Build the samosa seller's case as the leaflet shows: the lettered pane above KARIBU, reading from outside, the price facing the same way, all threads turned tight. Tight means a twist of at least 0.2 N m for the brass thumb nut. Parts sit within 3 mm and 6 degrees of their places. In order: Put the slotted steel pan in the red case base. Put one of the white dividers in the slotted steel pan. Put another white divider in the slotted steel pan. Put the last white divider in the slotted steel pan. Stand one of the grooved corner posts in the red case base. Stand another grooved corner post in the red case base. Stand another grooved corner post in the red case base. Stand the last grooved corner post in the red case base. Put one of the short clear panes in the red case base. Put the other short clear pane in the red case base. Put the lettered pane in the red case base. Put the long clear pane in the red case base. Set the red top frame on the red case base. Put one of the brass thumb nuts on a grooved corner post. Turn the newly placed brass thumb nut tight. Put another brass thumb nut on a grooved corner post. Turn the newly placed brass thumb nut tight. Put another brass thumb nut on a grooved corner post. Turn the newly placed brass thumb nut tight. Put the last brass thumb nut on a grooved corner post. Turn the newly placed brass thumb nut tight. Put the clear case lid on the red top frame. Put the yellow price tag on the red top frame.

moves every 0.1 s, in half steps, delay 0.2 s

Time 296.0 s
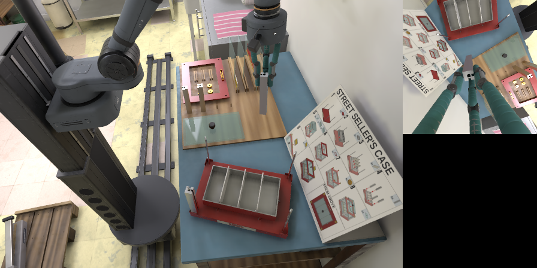C551 R534631404505599491403503475025e473546407

B500436500
B500433501
B500431501
B500433501
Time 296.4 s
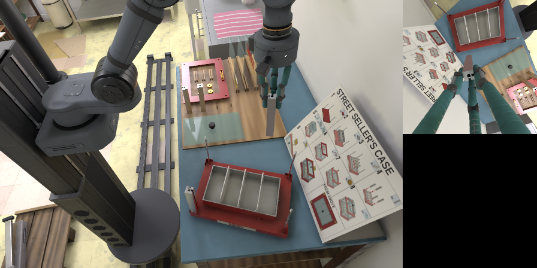C551 R536631379505600492403503475025e475546382

B500435501
B500439501
B499444501
B499452500
